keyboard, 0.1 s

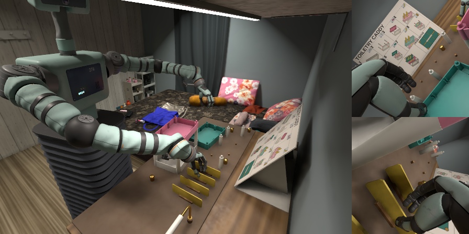R 90 518 536, 28 94 -19, 59 0 81, 18, tips 13 24 105, 18 55 105, 3 55 106. L 162 374 904, 6 100 -7, -66 9 75, 30, tips 13 -18 104, 17 -61 105, 3 -60 105. Base. Camera 1374, -1 44 90, 100 2 0

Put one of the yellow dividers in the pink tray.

R> f7 x10 thumb 0 2 0 index 0 -2 0 middle 0 -3 0
